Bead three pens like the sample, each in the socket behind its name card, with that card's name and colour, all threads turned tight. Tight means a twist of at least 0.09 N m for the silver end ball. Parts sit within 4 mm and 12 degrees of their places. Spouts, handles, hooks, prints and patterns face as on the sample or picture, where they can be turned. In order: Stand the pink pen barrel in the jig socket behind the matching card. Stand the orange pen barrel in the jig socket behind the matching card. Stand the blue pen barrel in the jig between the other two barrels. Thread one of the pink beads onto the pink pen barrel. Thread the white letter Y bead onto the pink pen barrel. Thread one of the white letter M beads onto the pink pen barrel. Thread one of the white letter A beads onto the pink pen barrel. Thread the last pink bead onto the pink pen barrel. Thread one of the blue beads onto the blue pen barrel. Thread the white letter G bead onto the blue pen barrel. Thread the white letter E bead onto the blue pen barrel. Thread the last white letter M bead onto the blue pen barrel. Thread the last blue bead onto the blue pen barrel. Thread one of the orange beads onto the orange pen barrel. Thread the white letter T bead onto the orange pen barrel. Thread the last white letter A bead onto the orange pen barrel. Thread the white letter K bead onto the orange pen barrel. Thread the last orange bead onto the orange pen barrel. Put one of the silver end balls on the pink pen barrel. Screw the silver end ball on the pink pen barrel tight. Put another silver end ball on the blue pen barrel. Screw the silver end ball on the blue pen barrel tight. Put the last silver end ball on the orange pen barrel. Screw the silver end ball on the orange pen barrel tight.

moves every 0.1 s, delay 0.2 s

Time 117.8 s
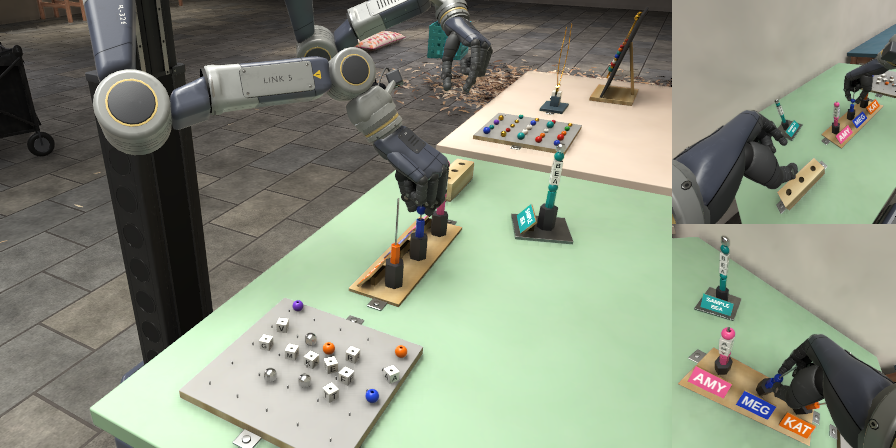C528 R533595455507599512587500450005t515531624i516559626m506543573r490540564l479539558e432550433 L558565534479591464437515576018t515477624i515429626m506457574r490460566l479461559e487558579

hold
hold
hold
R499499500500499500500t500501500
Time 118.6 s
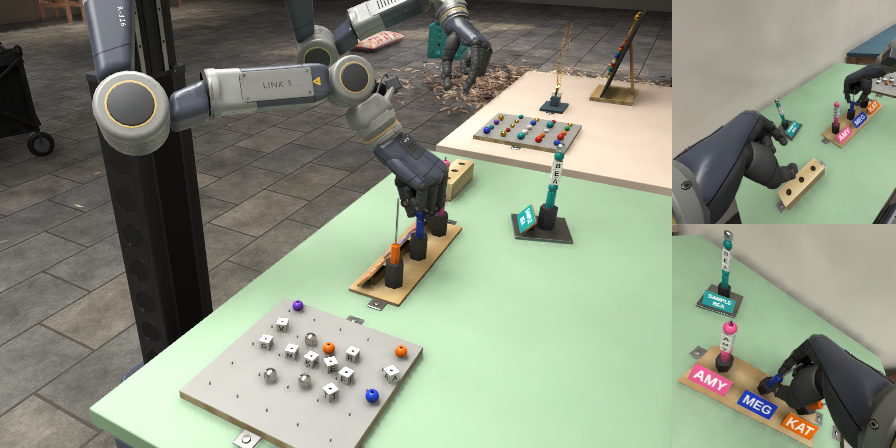C528 R532596455507599512588500452005t515531624i516559626m506543573r490540564l479539558e432550433 L558565534479591464437515576018t515477624i515429626m506457574r490460566l479461559e487558579

R493464494t500498500i499506500m500500501r500500501e501492488
R484461486500499500500t500501500l500500501e492492485
R476464476t500501500m500500501r500500501e482494485
R469471469r500500501e472498489
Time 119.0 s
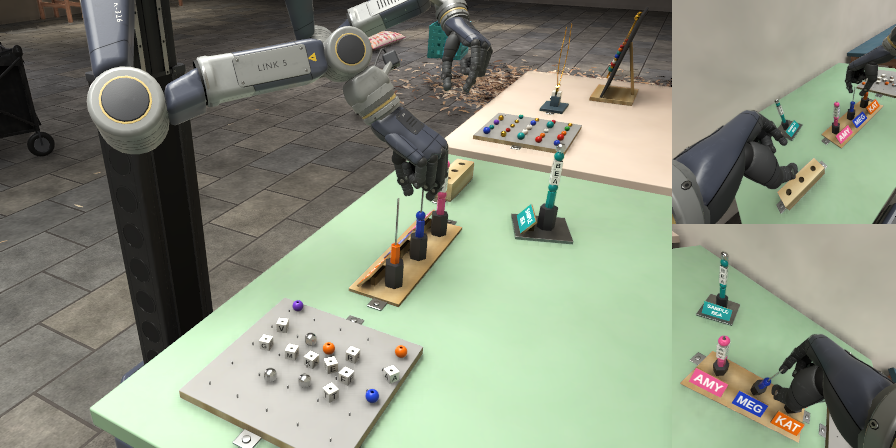C528 R531584453507599512588500452011t515527624i515564626m506543573r490540565l479539558e432548430 L558565534479591464437515576018t515477624i515429626m506457574r490460566l479461559e487558579

R465480466e465500493
R463489464500499500500e460501497
R462495463e459501501
R462501462500499501500e459502505
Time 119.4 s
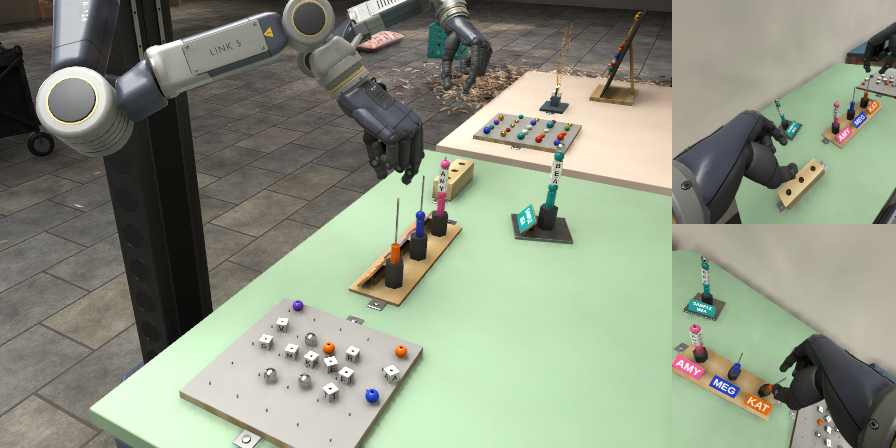C528 R517573439507599512588499453011t515528624i515565626m506543574r490540566l478539559e420547425 L558564533479591464437515576018t515477624i515429626m506457574r490460566l479461559e487558579

R462507462e460501508
R463512463e461499510
R463515464500499500500
R464519465
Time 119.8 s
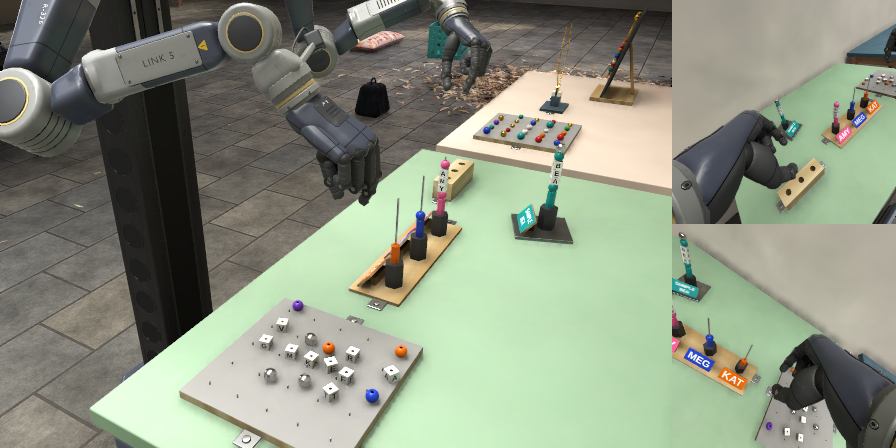C528 R500575420507599512589500454011t515528624i515565626m506543574r490540566l478539559e397547428 L558564533479591464437515576018t515477624i515429626m506457574r490460566l479461559e487558579

R466523466
R468528468
R470532471500499500500
R474537475e486497506
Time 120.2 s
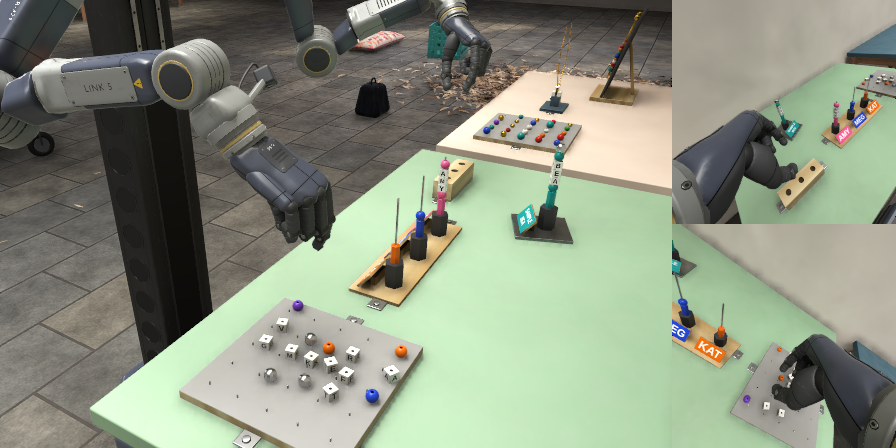C528 R487583407507599512589500455011t515528624i515565626m506543574r490540566l478539559e387547433 L558564533479591464437515576018t515477624i515429626m506457574r490460566l479461559e487558579

R479539480
R487534488
R494526495
R498516499500499501500
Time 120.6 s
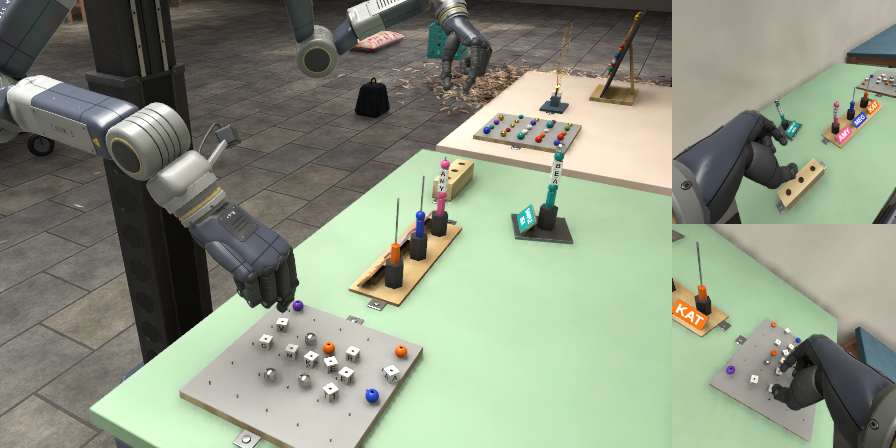C528 R476601396507599513590500455011t515528624i515565626m506543574r490540566l478539559e381546437 L558564533479591464437515576018t515477624i515429626m506457574r490460566l479461559e487558579

R499507501
R499502501499500500500
hold
hold
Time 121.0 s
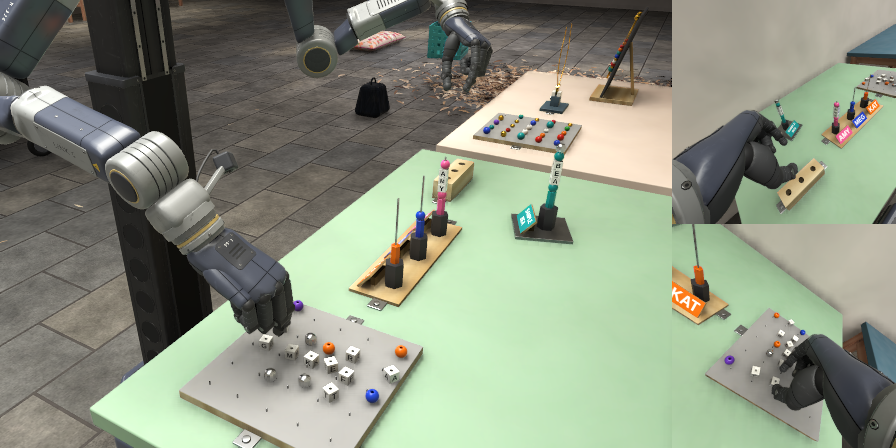C528 R476606396506599513590500456011t515528624i515565626m506543574r490540566l478539559e382547437 L558564533479591464437515576018t515477624i515429626m506457574r490460566l479461559e487558579

hold
hold
R500499501
hold
R500499501
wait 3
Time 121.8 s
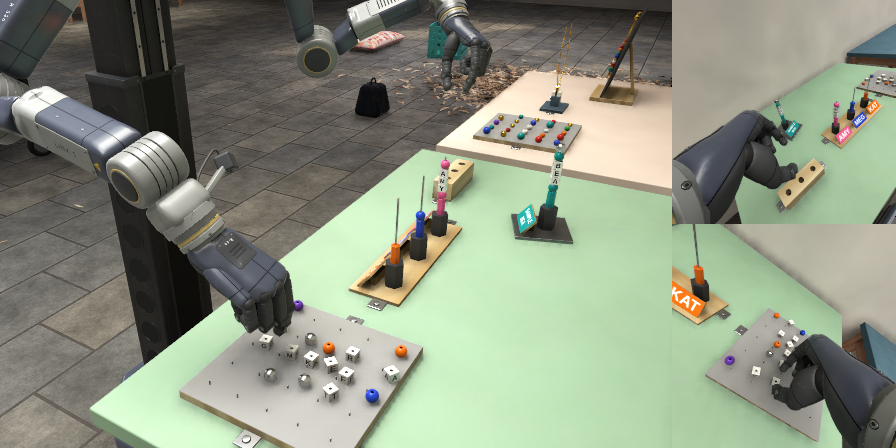C528 R476606396506599512590500456011t515528624i515565626m506543574r490540566l478539559e382547438 L558564533479591464437515576018t515477624i515429626m506457574r490460566l479461559e487558579

R499501500500501500500t500502500i500496499
R500502500t501507499i501492498m500500499r500500499l501500499
R500505500500501500500t500502500i500497500m500500501r500500501l501500500
R499507500t500499501i500502501m500500501r500500501
R499509501t500497501
R499509501
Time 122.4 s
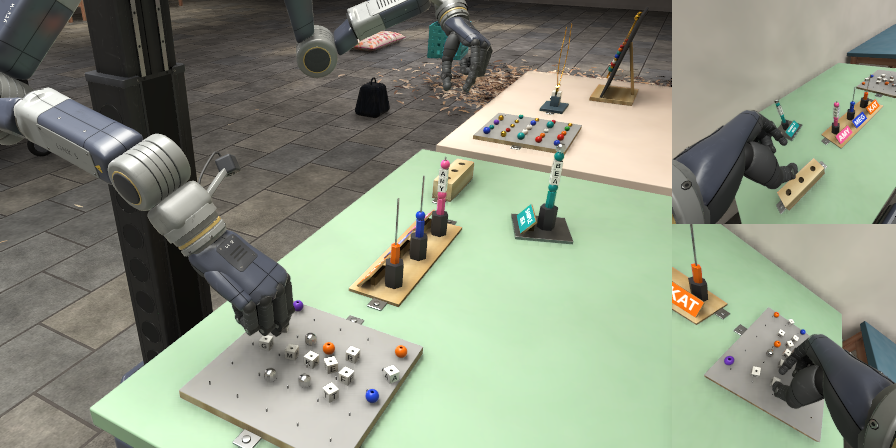C528 R476607396506599512589500455004t515533624i516560625m506543574r490540565l479539559e382548438 L558564533479591464437515576018t515477624i515429626m506457574r490460566l479461559e487558579

R499507501
R499505500
hold
hold
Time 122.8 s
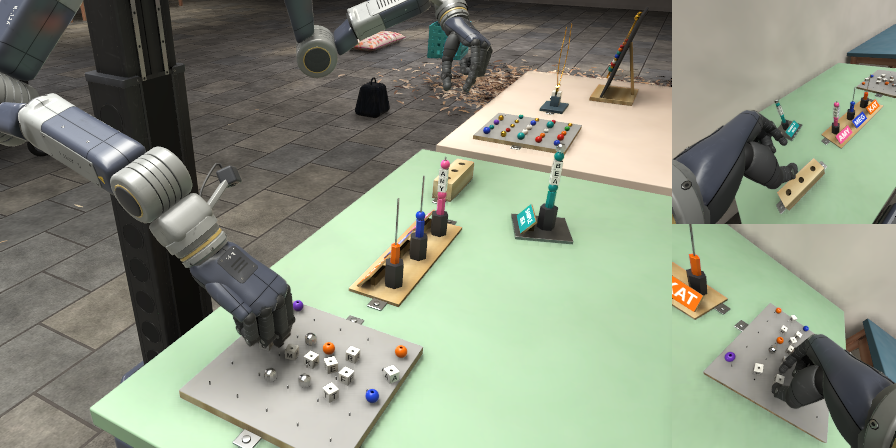C528 R476611396506599512589500455009t515530625i516563626m506543575r490540566l479539559e383549439 L558564533479591464437515576018t515477624i515429626m506457574r490460566l479461559e487558579

hold
Rt500507500i501494500
hold
Rt500507500i501494500
Rt500503499i500496499r500500499
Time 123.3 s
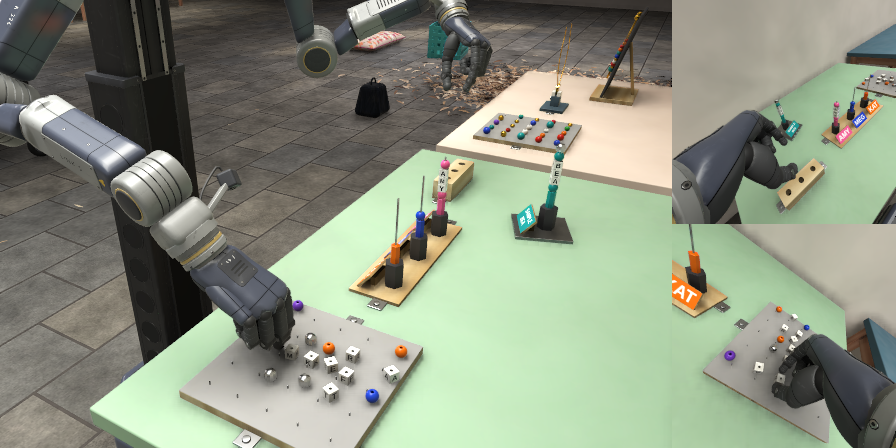C528 R476612396506599512589500455007t515531625i516562626m506543575r490540566l479539559e383549439 L558564533479591464437515576018t515477624i515429626m506457574r490460566l479461559e487558579

Rm500500498r500500498l500500499
hold
Ri500497499m500500498r500500498l500500499
Rm500500498l500500499
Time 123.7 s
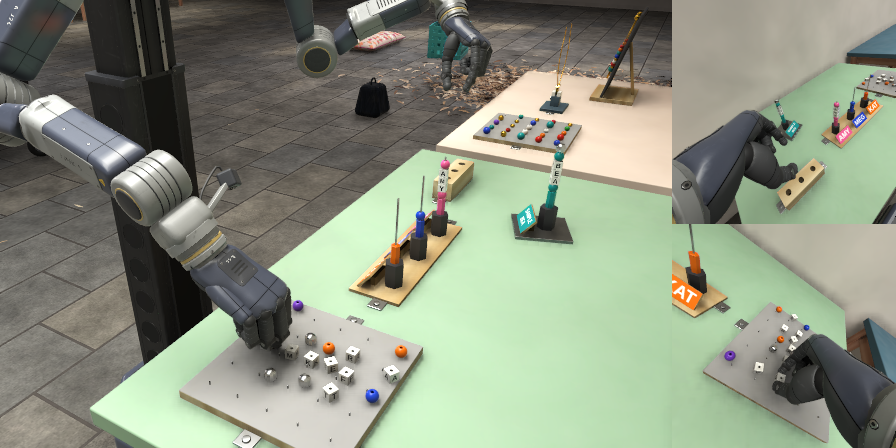C528 R476611396506599512589500455003t515533625i516559626m506544574r490540565l479539559e383549439 L558564533479591464437515576018t515477624i515429626m506457574r490460566l479461559e487558579

hold
R500498501
R500494501
R499486501
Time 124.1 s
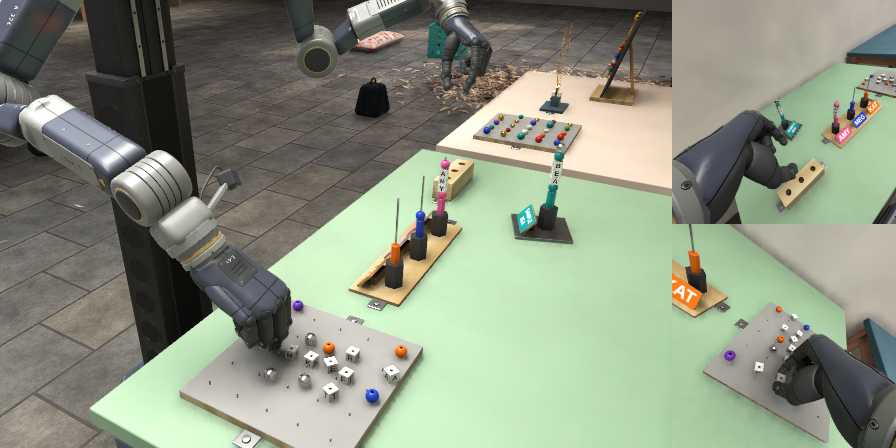C528 R476611396506599512589500455003t515533625i516559626m506544571r490540564l479539558e383549439 L558564533479591464437515576018t515477624i515429626m506457574r490460566l479461559e487558579

R499476500
R503465504e495493492
R510457511
R518456519
